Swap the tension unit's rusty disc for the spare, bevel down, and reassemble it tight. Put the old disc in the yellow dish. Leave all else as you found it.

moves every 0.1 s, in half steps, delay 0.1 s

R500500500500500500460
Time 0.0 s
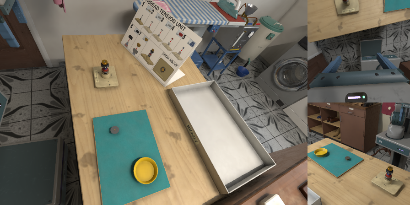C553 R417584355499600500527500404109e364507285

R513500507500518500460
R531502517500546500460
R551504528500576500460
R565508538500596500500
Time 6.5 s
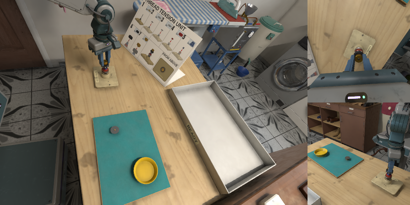C553 R472626383500600500453500412024e407533332

R500500500498374500500
R500500500498374500500
R500500500498374502500
R500500500498374502500
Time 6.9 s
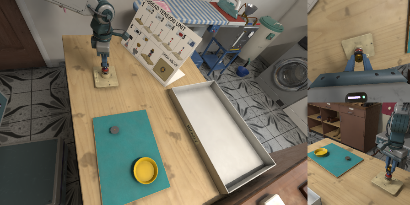C553 R472626383500600500538500407024e411533327

R500500500498374500500
R500500500498376500500
R500500500498376500500
R500500500498374500500
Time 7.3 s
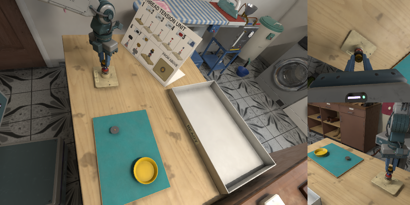C553 R472626383500600500595500469024e416533322

R500500500498374500500
R500500500498374500500
R500500500498374500500
R500500500498374500500
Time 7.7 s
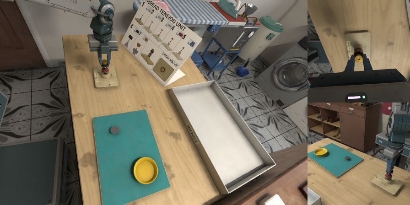C553 R472626383500600500585500553024e420534318

R500500500498374502500
R500500500498374502500
R500502500498374502500
R500502500498374502500
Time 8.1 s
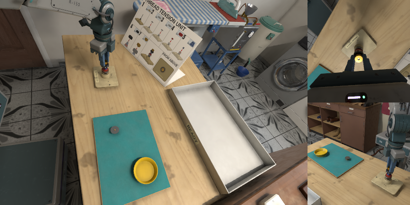C553 R472625383500600500514500599024e425537313

R500502500498374502500
R500502502498374502500
R500502502498384502500
R500502502498424502500
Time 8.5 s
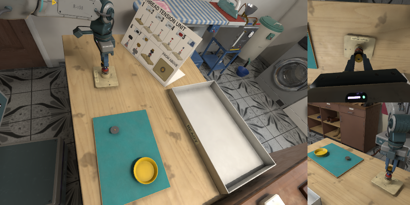C553 R472625383500600500428500570024e430540309

R500502502500468500500
hold
R500502502500500500500
hold
R500500500
hold
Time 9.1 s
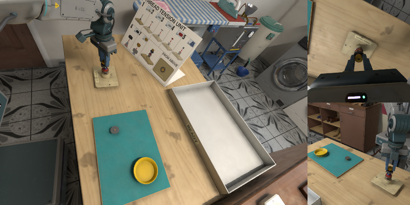C553 R472625383500600500424500565024e431540308

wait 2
R500500500500500500510
R500500500500500500508
hold
R500500500
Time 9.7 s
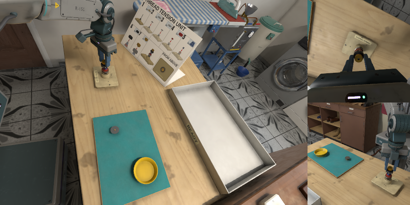C553 R472625383500600500424500565032e431540308

R500500500500518500500
R500500500500564500500
R500500500500604498500
R500500500502622498500
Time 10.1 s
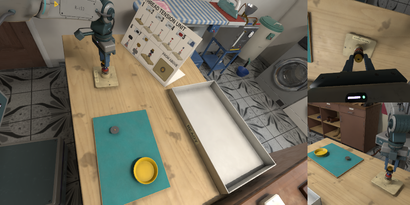C553 R472625383500600500453500589032e429539310

R500500500502626498500
R500500500502626500500
R500500500500626500500
R500498500500626500500
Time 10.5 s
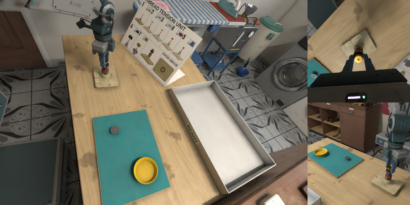C553 R472626383500600500538500593032e424536315

R500498500500626498500
R500500500502626498500
R500500500502626498500
R500498498502626500500
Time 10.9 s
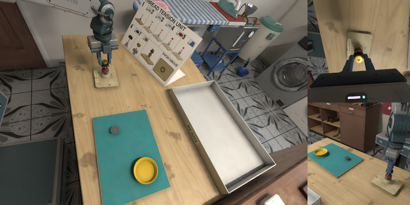C553 R472626383500600500595500530032e419534319

R498498500500624500500
R500500500500624500500
R500500500500626500500
R500500498502626500500
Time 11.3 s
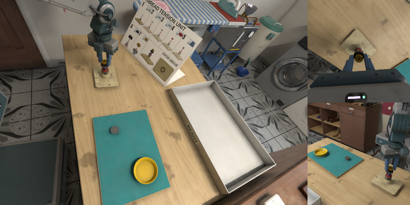C553 R472626383500600500578500438032e414533324

R500498498502626500500
R500498500502626500500
R500500500500626500500
R500500500500626500500
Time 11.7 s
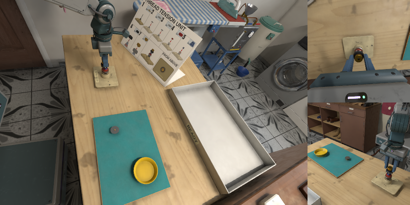C553 R472625383500600500513500401032e410533328

R500500500500626500500
R500500500500624498500
R500500500500624500500
R498500500502626500500
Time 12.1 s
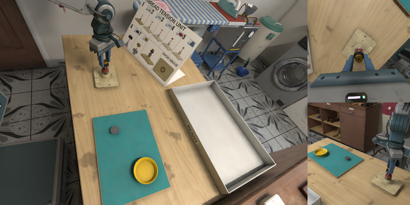C553 R472626383500600500433500426032e406534333

R500500500502626500500
R500500500500626500500
R500500500500626500500
R500500500500626500500
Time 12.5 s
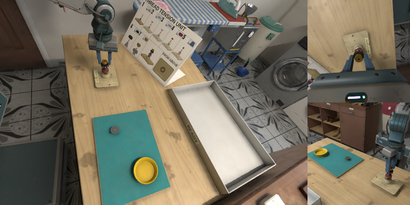C553 R472626383500600500400500504032e402535338

R500498498500626500500
R500500500500624500500
R500500500500606500500
R500500500500562500500
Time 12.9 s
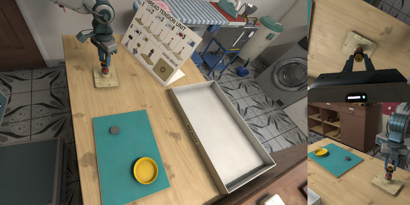C553 R471626383500600500436500576032e398537343

R500500498500522500500
R500500498
hold
R500500500500500500482
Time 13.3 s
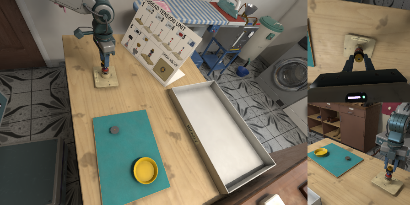C553 R472625383500600500443500582032e398537343

R500500500
hold
hold
R500500500500496500500
R500500500500460498500
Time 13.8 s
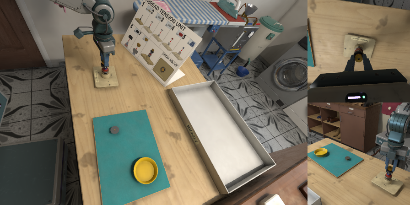C553 R472625383500600500442500581024e398537343

R500500500500414498500
R500500500500384500500
R500500500498376500500
R500500500498374500500
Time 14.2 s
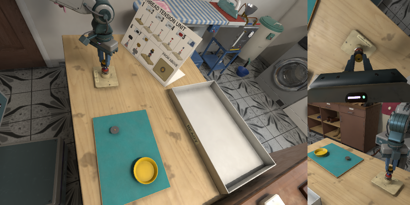C553 R472625383500600500404500527024e401535339

R500500500500374500500
R500500500500374500500
R500500500500374500500
R500500500500374500500
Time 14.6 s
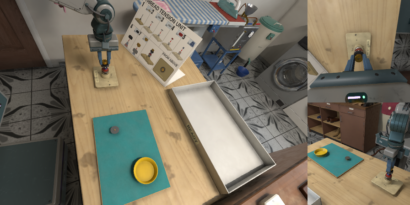C553 R472625383500600500418500443024e405534334

R500500500500374500500
R500500500498374500500
R500500498498374500500
R500500498498376500500
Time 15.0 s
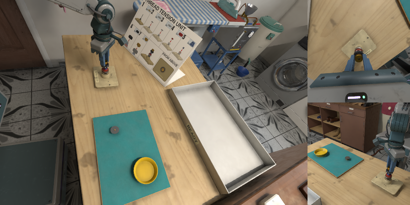C553 R472625383500600500491500400024e409533329

R500500498498376500500
R500500498498374502500
R500500498498374502500
R500500498498374500500
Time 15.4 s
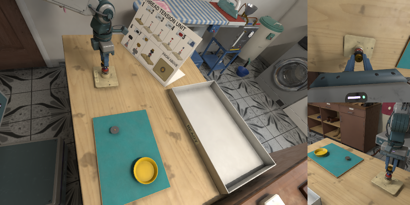C553 R472625383500600500570501429024e414533324

R500500498498374500500
R500500498498374500500
R500500498498374500500
R500500498498374500500
